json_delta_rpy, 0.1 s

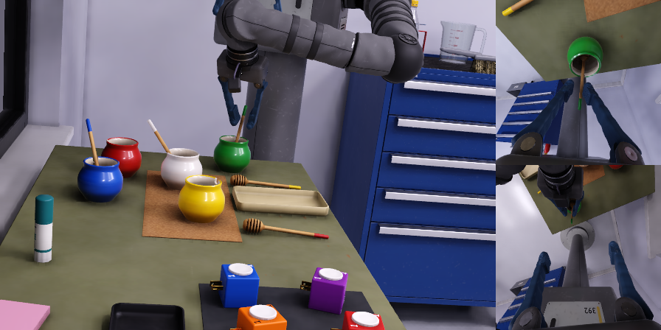R 306 -16 333, -1 0 -100, 16 -99 0, 124. L 383 20 111, -45 -2 -89, -3 -100 4, 20. Camera 1899 410 452, -93 -23 -27, -26 96 11

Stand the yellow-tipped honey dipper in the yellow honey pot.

{"left": {"position": {"x": 10.0, "y": 11.5, "z": -2.8}, "rotation": {"roll": -4.6, "pitch": -4.6, "yaw": -5.0}, "grip": 0.13}}
